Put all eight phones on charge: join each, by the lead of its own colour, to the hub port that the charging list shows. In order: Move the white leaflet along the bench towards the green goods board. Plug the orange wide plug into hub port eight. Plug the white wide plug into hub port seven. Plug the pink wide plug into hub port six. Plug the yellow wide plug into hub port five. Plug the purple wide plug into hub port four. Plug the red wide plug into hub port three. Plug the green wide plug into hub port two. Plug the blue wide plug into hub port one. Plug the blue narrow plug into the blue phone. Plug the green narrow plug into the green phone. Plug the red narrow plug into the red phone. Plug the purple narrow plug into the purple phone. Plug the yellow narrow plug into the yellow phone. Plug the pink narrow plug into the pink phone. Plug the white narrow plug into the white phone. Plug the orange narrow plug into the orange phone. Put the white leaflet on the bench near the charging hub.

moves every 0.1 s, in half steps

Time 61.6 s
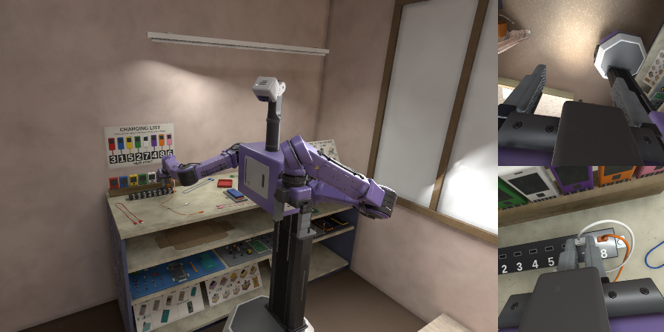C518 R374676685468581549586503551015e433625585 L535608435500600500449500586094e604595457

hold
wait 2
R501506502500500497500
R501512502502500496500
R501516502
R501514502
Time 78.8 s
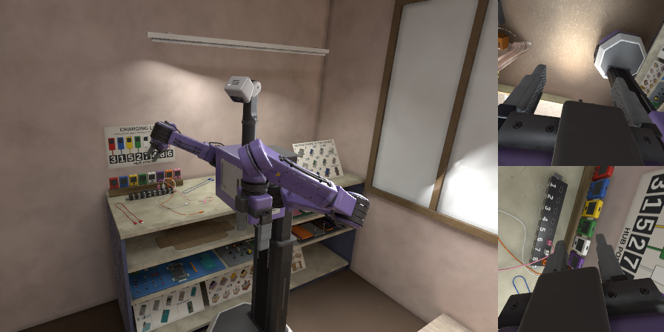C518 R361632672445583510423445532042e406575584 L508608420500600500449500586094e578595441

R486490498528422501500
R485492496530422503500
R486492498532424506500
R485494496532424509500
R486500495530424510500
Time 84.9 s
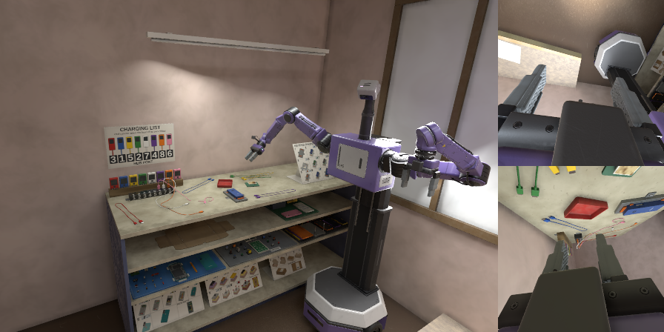C518 R506655762438564454560500420042e573568730 L668608515500600500448500585094e737595536

hold
hold
hold
hold
hold
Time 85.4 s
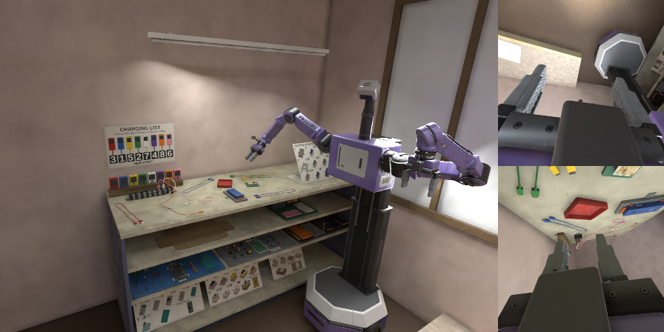C518 R506655762439564454560500420042e574568730 L668609515500600500448500585094e738595537

R500506500
R499518498
R495538496
R493554498
R493568498500502500500
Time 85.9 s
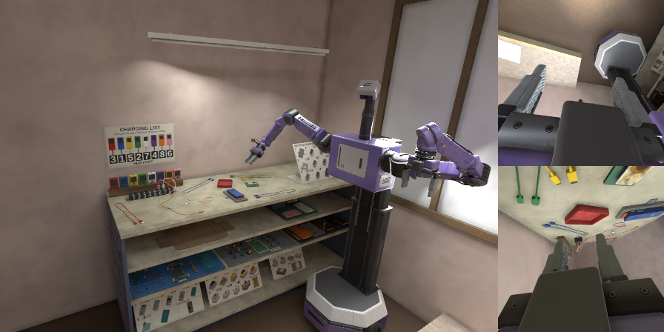C518 R506661761439564454560500420042e573571732 L668609514500600500448500586094e738595537

R493572498
R495570496
R498564497
R498556497
R500550500
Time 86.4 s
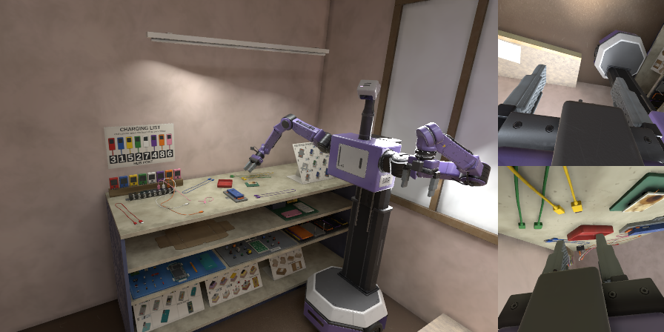C518 R504676761438564454559500420042e572580737 L668608515500600500448500586094e738595537

R500540500
R501530502
R500518500
hold
hold
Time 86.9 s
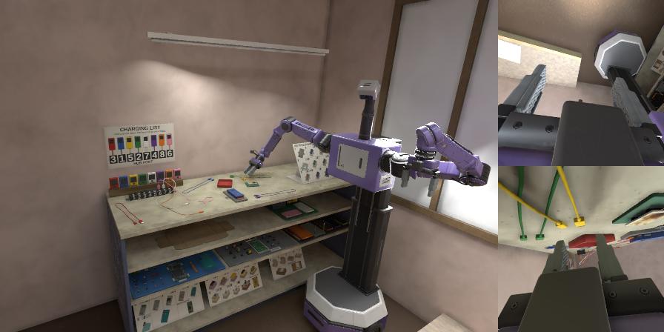C518 R504682761438564455559500419042e572585739 L668608515500600500448500586094e738595537

hold
R494512492500500500481
R488526487
R485538484
R488542487
R493534490
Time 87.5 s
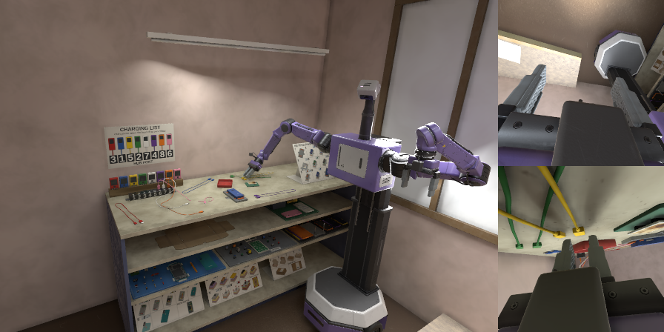C518 R502687758438564454559500420023e571589741 L668609515500600500448500586094e738595537

R498526497
hold
hold
R500504500502500499477
hold
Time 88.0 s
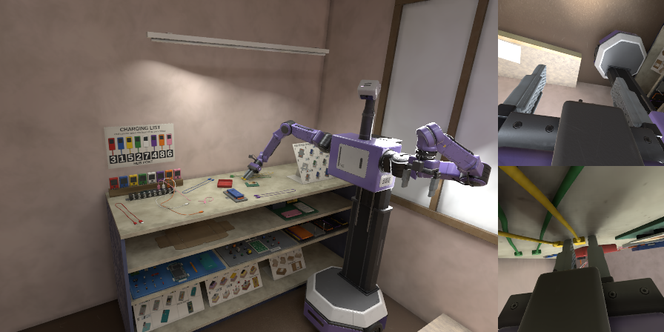C518 R502690758438564455559500419014e572591742 L669609514500600500448500586094e738595537

hold
hold
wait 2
R500490500
R500474500
R499452498
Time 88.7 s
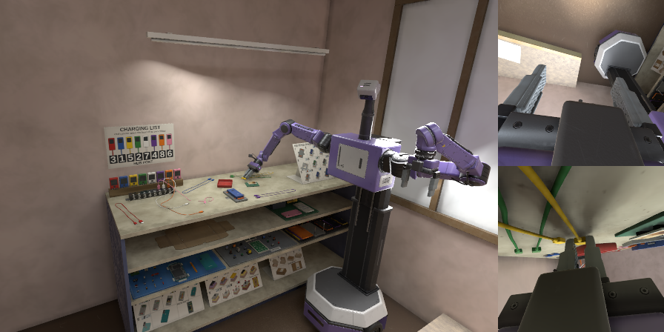C518 R502689758438564455559500419015e571590741 L668608515500600500448500586094e738595537

R502434499
R506418498501502502500e504436472
R511404502502504503500
R518374504505506506500
R522336506508508507500
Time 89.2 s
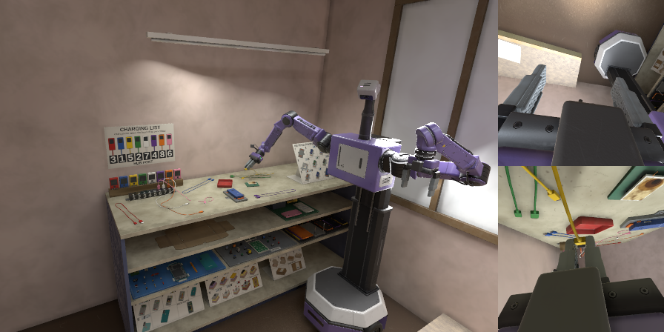C518 R504667758436564458557504418015e572575733 L668608515500600500448500585094e738595537

R529290505509508508500
R532258506510510510500
R535240506511510512500
R536238508511510512500
R536252508511510512500e561432396
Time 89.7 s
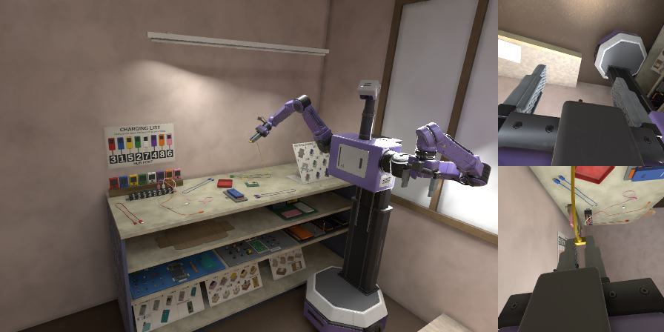C518 R511614760428562470549515414015e585548711 L668609514500600500448500585094e738595537

R535272506510510510500e552454410
R532302506512512509500e543470427
R532326506512512509500e530484440
R534342509513512510500e521490451
R536348508513510510500e521490461
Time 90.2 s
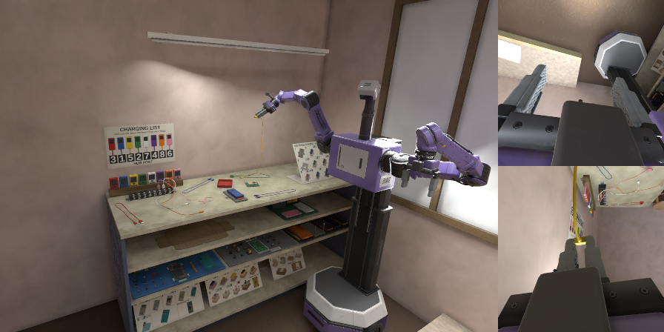C518 R518576762422559481540525412015e594541695 L668609515500600500448500586094e737595537

R535356506513510510500
R535364506513512510500
R536390508513512510500e509498478
R536412508513512510500e498504474
R533442507513512510500
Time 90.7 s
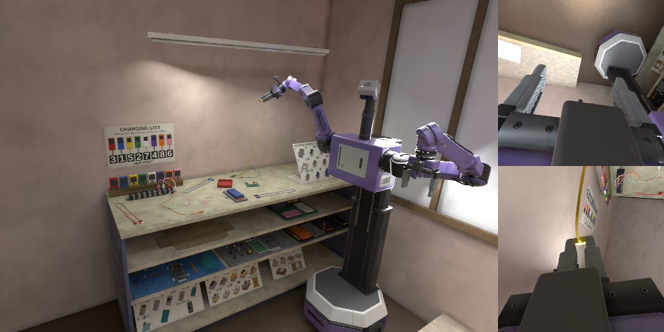C518 R527549763416554494530537412015e597539689 L669609515500600500448500586094e738595537

R532458509513512508500
R534464509513512508500
R537458509513512508500
R536448508512512509500
R529442505510510507500
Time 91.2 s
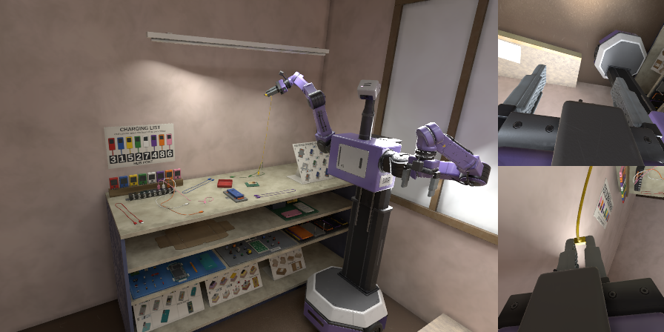C518 R534539765413549506520547414015e600539684 L668608515500600500448500586094e738595537

R521446504508508504500
R512460503505506504500
R507476502
hold
hold
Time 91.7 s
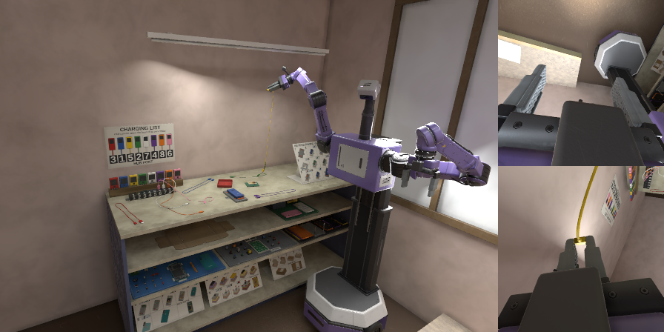C518 R537531766412546512515550415015e602539684 L668609515500600500448500586094e738595537

hold
hold
hold
hold
hold
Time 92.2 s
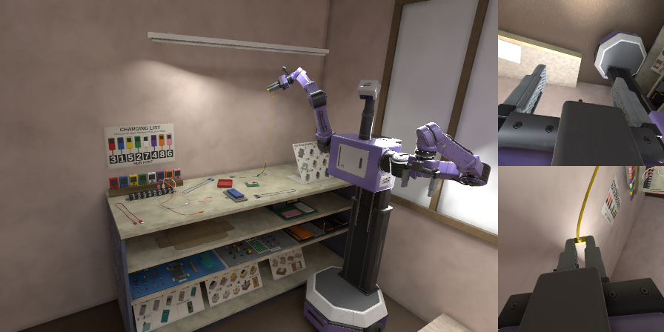C518 R537531766412546512515550415015e602539684 L668609515500600500448500586094e738595537

hold
hold
hold
hold
hold
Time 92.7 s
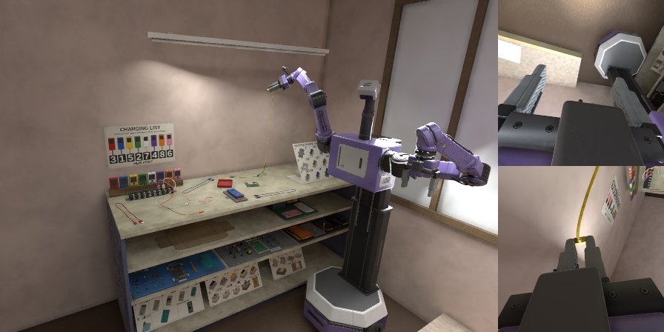C518 R537531766412546512515550415015e602539684 L668609515500600500448500586094e738595537

hold
hold
hold
R494498509504500499500
R487496520510502497500
R477492540520506497500
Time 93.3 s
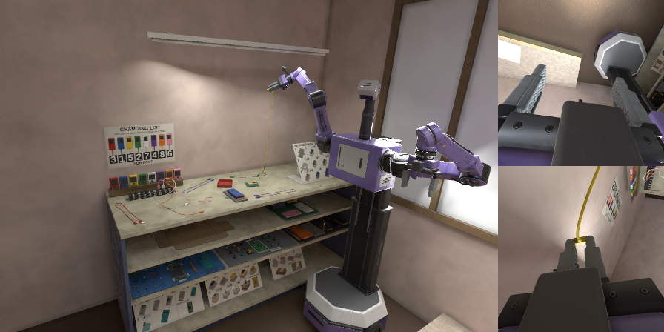C518 R537531766412546512515552416015e601539685 L668609515500600500448500586094e738595537

R467490555529508495500
R458486567536510495500e457516530
R455480569541512494500
R457472563544512495500
R461460552545512493500
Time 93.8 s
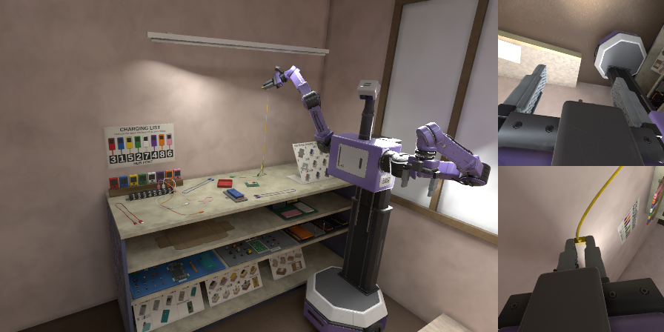C518 R528527780416545531513571431015e593541691 L668608515500600500448500586094e738595537

R465448537546512495500
R470436523546514495500
R471428512546512495500
R474428505544512495500
R480440503535510496500
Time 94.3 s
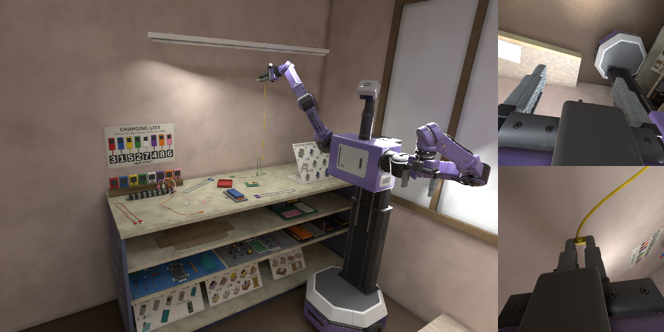C518 R522516785421536550512588455015e588544694 L668609515500600500448500586094e738595537

R486456501523506497500
R494476499513504498500
hold
R500498500
hold
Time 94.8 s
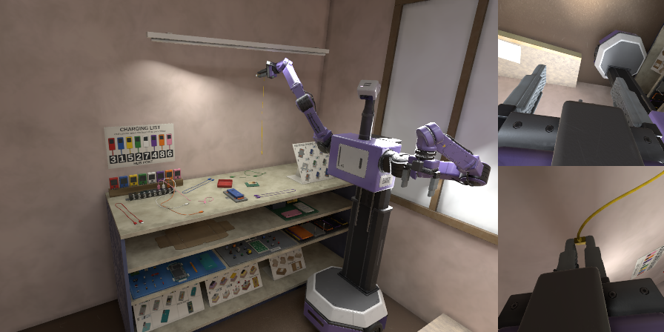C518 R519509785424530558513594467015e586545694 L668608515500600500448500586094e738595537

hold
hold
hold
hold
hold
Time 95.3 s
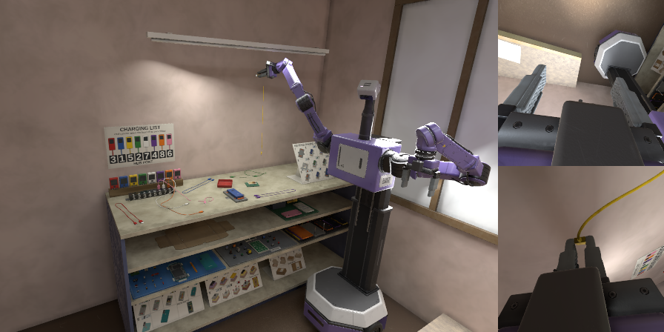C518 R519509786424530558513594467015e586545694 L668608515500600500448500586094e738595537

R511500494497500502500
R525496486492500506500
R553480470484498509500
R576462455476498511500
R601464441467498513500
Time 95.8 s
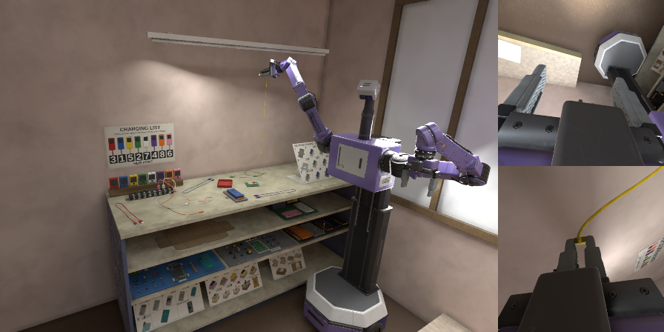C518 R526506781422531555509591460015e590543691 L668608515500600500448500586094e738595537

R614482436461498515500
R621520431459498516500e553488427
R618556431460498513500e551498411
R610590434461498512500e548510404
R598606441464498509500
